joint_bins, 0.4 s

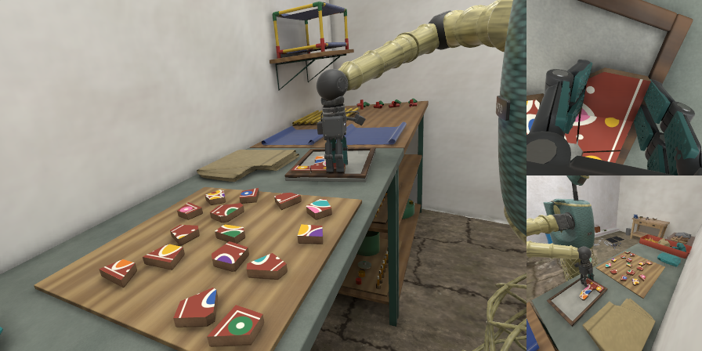R joints 106 77 61 131 84 78 -126, 523 -366 43, 0 0 -100, 0 100 0, 58. Torso joints 610. Base. Camera 328 579 344, 41 -86 -31, -91 -38 -13

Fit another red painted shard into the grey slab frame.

127 128 127 128 127 127 128 106 128 128 128 128
